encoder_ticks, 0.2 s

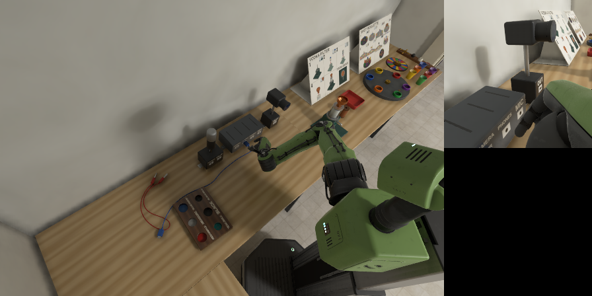R joints -31 62 125 -110 165, 293 -525 96, 44 -47 -77, -60 -79 13, 21, tips 15 22 124, 15 72 125, 6 43 74, -10 40 66. Torso joints 755. Base. Camera 493 225 1130, -3 -57 -82, -100 -3 6
1694,2749,3473,800,3929,21,15,22,124,15,72,125,6,43,74,-10,40,66,755,0,0,2048

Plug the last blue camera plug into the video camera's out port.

1695,2749,3471,801,3929,21,15,22,124,15,72,125,6,44,73,-10,40,66,783,0,0,2048
